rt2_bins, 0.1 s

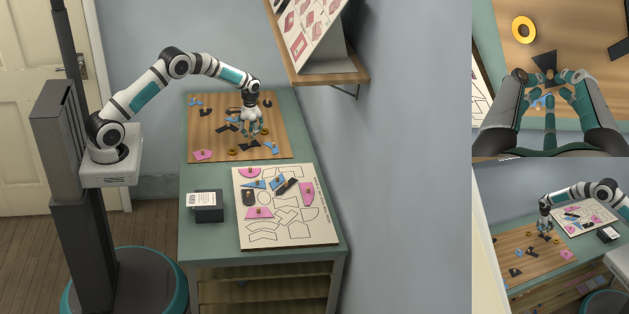R 627 347 82, 1 0 -100, 77 64 0, 33, tips 0 -24 146, 24 -7 146, 14 20 146, -15 20 146, -23 -7 147. Base. Camera 432 -1518 1353, 5 80 -60, 100 -7 -1

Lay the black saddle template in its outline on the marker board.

0 128 128 124 128 128 129 201 128 128 128 128 128 128 128 128 128 128 128 128 128 128 128 128 128 128
